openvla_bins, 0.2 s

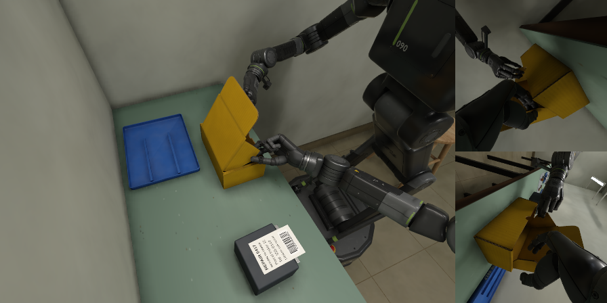R 5 -143 827, -85 52 12, 35 72 -60, 51, tips 15 14 124, 23 80 125, 6 79 125, -10 40 66, -22 40 59. L 77 13 715, -97 15 -17, 22 75 -63, 0, tips 15 -37 124, 23 -50 125, 6 -52 124, -10 -43 56, -22 -41 51. Base. Camera 676, 0 -63 -77

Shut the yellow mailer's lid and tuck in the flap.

135 124 127 128 128 128 134 128 128 128 128 128 128 128 128 128 128 128 128 128 128 128 128 128 128 128 128 128 0 128 128 128 128 128 128 128 128 128 128 128 128 128 128 128 128 128 128
